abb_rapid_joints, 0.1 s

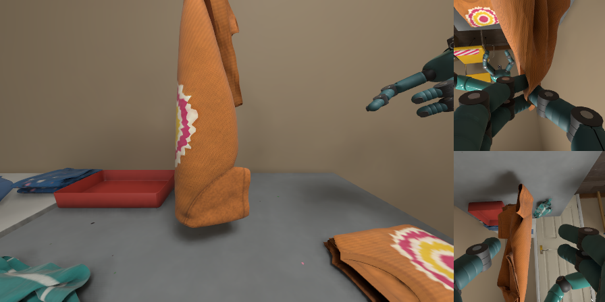R joints 50 68 -14 80 124 -96 -153, 468 -290 1111, 0 81 -58, -100 0 0, 59, tips 0 -39 146, 12 38 147, -12 38 147. L joints 100 58 -46 80 -59 73 53, 516 49 1325, 21 -79 -57, 97 11 21, 0, tips 0 6 146, 12 -6 148, -12 -5 147. Torso joints 487. Base. Head 0 14. Camera 202 0 1095, 97 0 -24, 0 -100 0
T_ROB_R: MoveAbsJ [50.4,67.7,-13.7,80.1,124.4,-95.6,-153.3], vmax, fine, tool0;
T_ROB_R: g_MoveTo 59.1;
T_ROB_R: Set_thumb [0.0,-38.7,145.5];
T_ROB_R: Set_index [11.5,37.6,146.6];
T_ROB_R: Set_middle [-11.5,37.6,146.6];
T_ROB_L: MoveAbsJ [99.9,58.2,-46.1,80.5,-59.2,72.6,53.5], vmax, fine, tool0;
T_ROB_L: g_MoveTo 0.0;
T_ROB_L: Set_thumb [0.0,5.7,145.9];
T_ROB_L: Set_index [11.5,-5.7,147.7];
T_ROB_L: Set_middle [-11.5,-4.6,146.8];
Set_torso [486.8];
Set_base [0.0,0.0,0.0];
Set_head [-0.1,14.0];

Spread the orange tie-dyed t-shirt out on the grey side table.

T_ROB_R: g_MoveTo 59.6;
T_ROB_R: Set_thumb [0.0,-39.0,145.6];
T_ROB_R: Set_index [11.5,37.9,146.6];
T_ROB_R: Set_middle [-11.5,37.9,146.6];
T_ROB_L: Set_thumb [0.0,-27.7,122.3];
T_ROB_L: Set_index [11.5,22.9,131.0];
T_ROB_L: Set_middle [-11.5,21.6,131.4];
Set_base [-0.2,0.1,0.0];
